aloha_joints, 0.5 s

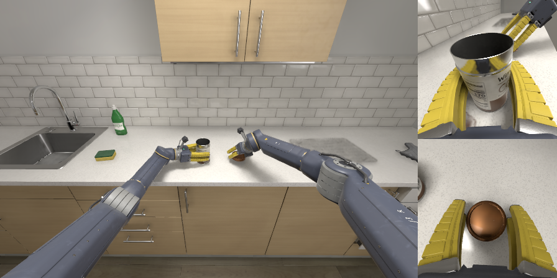R joints 79 13 -91 49 -122 46 -171, 906 -70 39, 61 26 -74, 39 -92 0, 81. L joints 56 14 -30 36 -86 64 -104, 875 116 58, 50 -85 -18, -86 -50 0, 74. Camera 110 10 599, 85 9 -51, 11 -99 0
[0.981, 0.246, -0.524, 0.631, -1.496, 1.119, -1.810, 0.67, 1.373, 0.230, -1.585, 0.859, -2.135, 0.811, -2.990, 0.73]

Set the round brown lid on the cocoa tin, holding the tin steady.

[0.980, 0.246, -0.524, 0.631, -1.495, 1.119, -1.811, 0.58, 1.503, 0.223, -1.584, 0.993, -2.215, 0.930, -2.864, 0.64]
